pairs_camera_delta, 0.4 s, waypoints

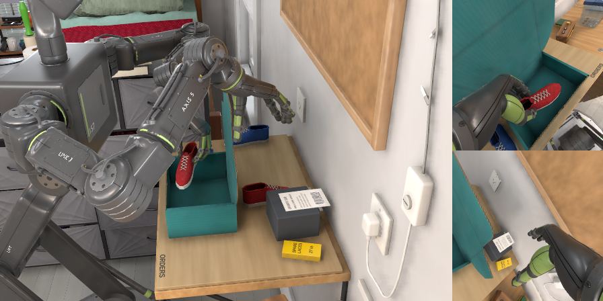R 72 -52 1063, 17 87 46, 81 -39 44, 96, tips 15 -12 123, 21 106 124, 4 106 125, -13 107 122, -28 104 102. L -102 16 1339, -23 92 32, -94 -29 17, 26, tips 16 -25 124, 20 -66 125, 4 -66 125, -12 -66 121, -28 -64 109. Base. Camera 836, -4 -86 -51

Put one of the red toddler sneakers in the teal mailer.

R: position x=+0 y=+0 z=+0 thumb thumb_x=+0 thumb_y=+0 thumb_z=+0 index index_x=+0 index_y=+0 index_z=+0 ring ring_x=+0 ring_y=+0 ring_z=+0 little little_x=+0 little_y=+0 little_z=+0 | L: position x=+5 y=+56 z=+32 rotation rx=+0.2 ry=+1.5 rz=+1.1 grip=-15 thumb thumb_x=+0 thumb_y=-12 thumb_z=-2 index index_x=+0 index_y=+7 index_z=-2 middle middle_x=+0 middle_y=+5 middle_z=-2 ring ring_x=+0 ring_y=+2 ring_z=-1 | base forward=+0 left=+0 turn_left=+0.0
